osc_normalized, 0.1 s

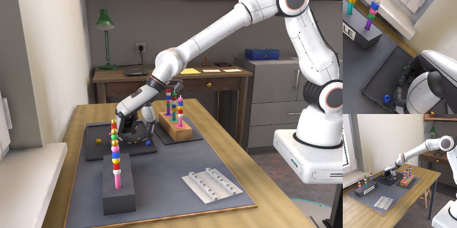R 726 99 17, 0 0 -100, 95 30 0, 0, tips 24 51 155, 26 79 157, 9 61 105, -14 57 94, -30 55 84. Base. Camera 623 981 427, -2 -94 -33, -100 2 0

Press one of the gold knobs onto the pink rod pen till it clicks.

[0.000, 0.000, 0.000, 0.000, 0.000, 0.000, 1.00, 0.006, 0.016, -0.008, 0.006, -0.014, -0.007, 0.000, 0.000, -0.012, 0.000, -0.006, 0.000, 0.006, 0.000, -0.006, 0.000, 0.000, 0.000]
